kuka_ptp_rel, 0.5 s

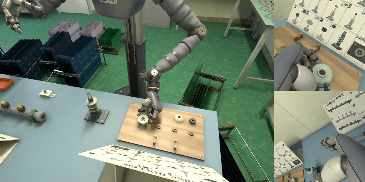R joints 46 41 -21 122 -110 78 -86, 510 -100 436, -1 90 -44, 93 -15 -33, 96, tips 15 -12 123, 21 106 124, 4 106 125, -13 107 122, -28 104 102. L joints -16 50 -19 104 -23 -46 147, 475 409 39, 69 -26 -67, -35 -94 0, 30, tips 15 -13 124, 15 -74 125, 6 -44 66, -9 -40 58, -21 -40 53. Torso joints 852. Base. Camera 840 617 676, -57 -38 -73, -51 86 -4

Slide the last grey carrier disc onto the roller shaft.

R: PTP_REL {A1 0.05, A2 -0.02, A3 -0.02, A4 0.00, A5 -0.01, A6 0.03, A7 0.03}
L: PTP_REL {A1 7.36, A2 6.15, A3 -4.18, A4 14.02, A5 11.88, A6 -8.38, A7 -10.07}
L: GRIP(15.1)
L: SET_middle({middle_x 0.0, middle_y -1.1, middle_z -2.4})
L: SET_ring({ring_x -0.8, ring_y -1.6, ring_z -1.8})
L: SET_little({little_x -0.4, little_y -1.0, little_z -1.1})
